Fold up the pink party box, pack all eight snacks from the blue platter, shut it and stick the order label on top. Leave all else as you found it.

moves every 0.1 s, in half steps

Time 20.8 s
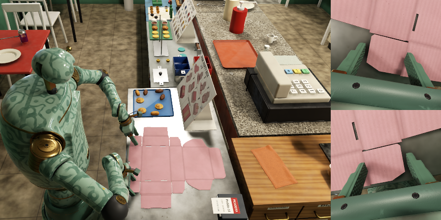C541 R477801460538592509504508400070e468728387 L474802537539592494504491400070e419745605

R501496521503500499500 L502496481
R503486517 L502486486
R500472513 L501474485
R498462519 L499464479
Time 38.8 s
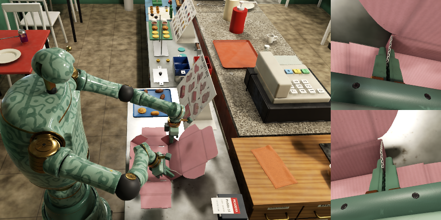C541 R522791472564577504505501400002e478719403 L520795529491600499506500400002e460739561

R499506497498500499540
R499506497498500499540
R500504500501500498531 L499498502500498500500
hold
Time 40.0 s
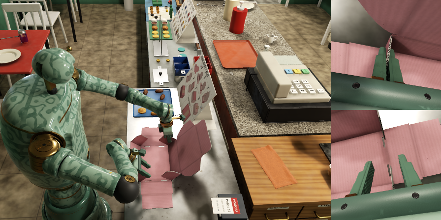C541 R492783469564577505507501400045e477718400 L518795529515599501507500400002e453745571

R411498495 L491500500500500478500
R436510496499500497500 L494500499501500480500
R465522499499500488495 L496500500502500483500
R498534499500500478500 L496500500501500485500
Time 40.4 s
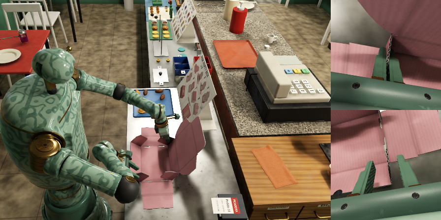C541 R481786469568573505507501400040e477724403 L517795529528596502507500400002e448748576

R520540501500500471500 L496500498500500487500
R517526502501500480500
L498500499500500496500
hold
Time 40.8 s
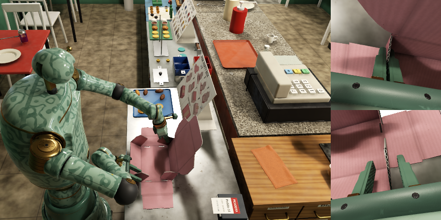C541 R484790469576565506507500400040e475730406 L516795529532595502506500400002e447749577

hold
hold
R500500500500500500460
hold
hold
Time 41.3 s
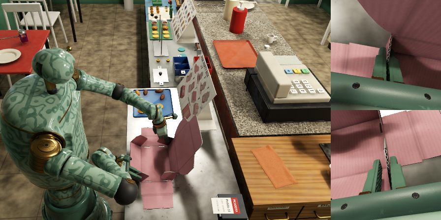C541 R484790469576565506507500400003e475730406 L516795529532595502506500400002e446749577

hold
hold
hold
R509502500498502514500
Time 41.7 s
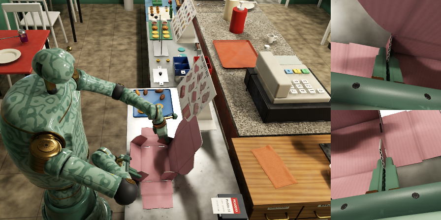C541 R484790469575565506507500400002e475730406 L516795529532595502506500400002e446749577

R513502500497502530500e515448492
R516504499498502537500
R516506499498502537500
R516508499498502537500
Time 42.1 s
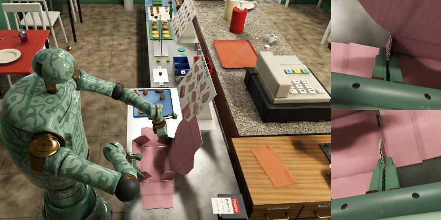C541 R487790469557582505508500400002e477719402 L516795529533595502507500400002e446749577

R516510499498502537500 L500500500500500496500e494510499
R513512500496502536500 L498502499500500491500
R513512500497502534500 L496502500500500487500
R512514499497502534500 L494502499501500480500
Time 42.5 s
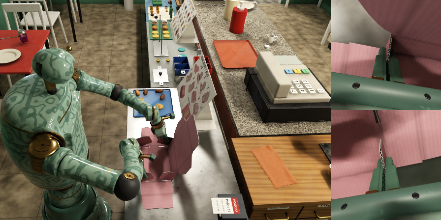C541 R490791469531595503507500400002e478714400 L516795529538592503506500400002e444751578

R512516499498502532500 L493504501501500474500
R512516499497500530500 L490504502500500469500
R511516501498500528500 L490506502501498465500
R507514499499500520500 L490508502501498465500
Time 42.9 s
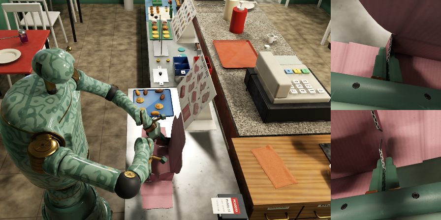C541 R492793469505600501507501400002e478713401 L514795529561579505507501400002e437755582

R503512499499500511500 L490508502500500467500
L493508501498500481500
hold
L500506500
R501508498
